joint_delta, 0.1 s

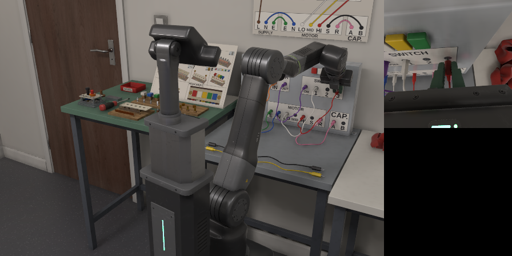R joints 4 30 54 11 52 -16, 747 -72 203, 69 11 -72, 16 -99 0, 12. Torso joints 217. Base. Camera -795 -580 671, 71 59 -38, 63 -78 -2

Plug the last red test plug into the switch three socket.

R498512484496500505488 B500500500
